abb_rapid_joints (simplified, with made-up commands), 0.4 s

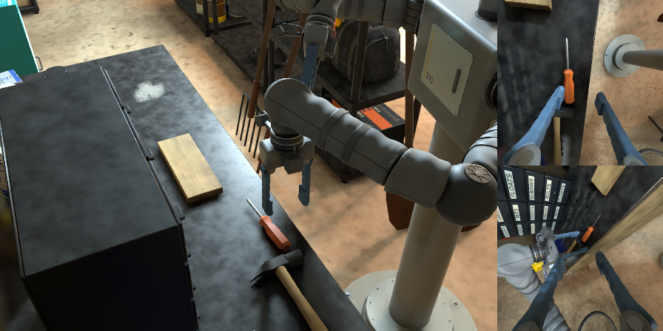R joints 90 34 -67 124 -126 78 -83, 476 58 1186, 40 66 -63, -24 -59 -77, 66. L joints 94 41 -82 93 -130 124 -73, 557 212 1047, -1 0 -100, -99 -12 1, 66. Camera 786 957 1804, -15 -75 -64, -97 22 -3
T_ROB_R: MoveAbsJ [90.4,33.7,-67.3,123.8,-126.0,77.8,-82.8], v10, fine, tool0;
T_ROB_R: g_MoveTo 65.5;
T_ROB_L: MoveAbsJ [93.6,40.6,-82.3,93.4,-130.0,124.5,-73.4], v10, fine, tool0;
T_ROB_L: g_MoveTo 65.7;

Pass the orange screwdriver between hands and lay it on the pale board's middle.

T_ROB_R: MoveAbsJ [87.1,32.9,-67.2,124.3,-132.2,74.3,-77.0], v50, fine, tool0;
T_ROB_L: MoveAbsJ [90.5,38.7,-81.9,87.4,-131.9,122.0,-66.8], v100, fine, tool0;
